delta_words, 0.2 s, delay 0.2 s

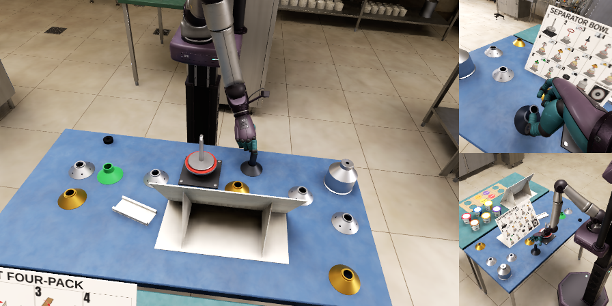R 154 783 866, 37 93 1, 2 0 -100, 23, tips 17 20 106, 16 73 108, 7 44 74, -10 40 66, -21 39 59. Base. Camera 893, 5 68 73, 100 -7 0

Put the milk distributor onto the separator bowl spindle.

R down 9 tipaway 0t500500501i500500500m500500500r499500500l500500500 B500500500
